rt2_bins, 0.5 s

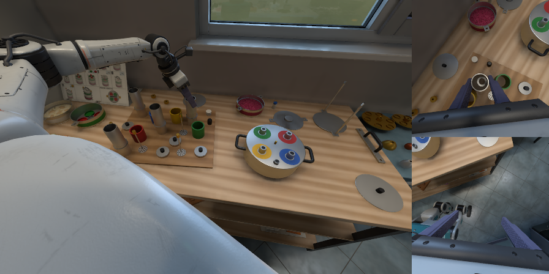R 269 -349 305, 0 0 -100, 0 -100 0, 128. L 559 440 146, 35 -14 -93, -40 -92 -1, 47. Base. Head 36 49. Camera 133 46 558, 53 39 -75, 59 -81 0

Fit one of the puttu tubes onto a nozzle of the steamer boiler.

0 128 128 128 128 128 128 0 128 125 149 128 128 128 181 128 128 128 128 128
